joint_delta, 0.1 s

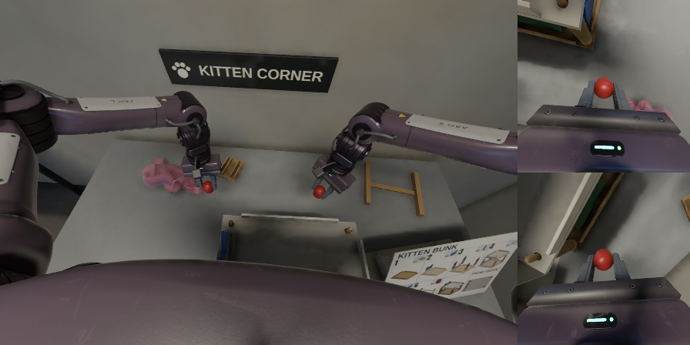R joints 83 41 -107 94 -66 4 10, 450 -163 263, -13 16 -98, 75 66 1, 32. L joints 85 39 -113 88 -71 8 -31, 439 209 249, -23 -4 -97, -17 99 0, 32. Torso joints 943. Base. Camera 126 7 879, 52 5 -85, 10 -100 0

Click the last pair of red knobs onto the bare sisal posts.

R527558508567484503578469 L535503492561492507543468 T499 B500500500
